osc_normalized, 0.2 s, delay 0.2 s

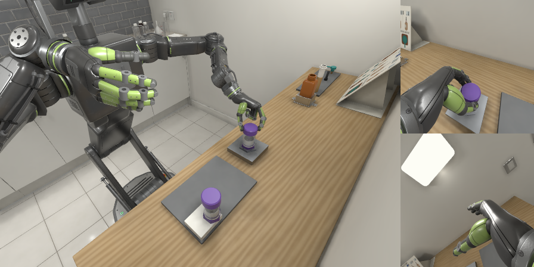R 496 -120 1315, 55 81 -21, 81 -58 -11, 96, tips 15 -12 123, 21 106 124, 4 106 125, -13 107 122, -28 104 102. L 560 231 978, 36 -48 -80, -80 -60 0, 46, tips 18 -13 125, 25 -74 125, 6 -73 125, -10 -43 56, -22 -42 51. Base. Camera 801 -327 1452, -51 57 -64, 78 63 -7

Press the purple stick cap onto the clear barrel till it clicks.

[0.002, 0.001, -0.001, 0.000, 0.000, 0.000, -1.00, 0.000, 0.000, 0.000, 0.000, 0.000, 0.000, 0.000, 0.000, 0.000, 0.000, 0.000, 0.000, 0.000, 0.000, 0.000, 0.008, 0.004, 0.050, 0.000, -0.024, -0.008, 0.34, 0.003, 0.162, 0.047, 0.012, -0.077, 0.019, 0.005, -0.075, 0.023, 0.000, 0.000, 0.000, 0.000, 0.000, 0.000, 0.000, 0.000, 0.000]
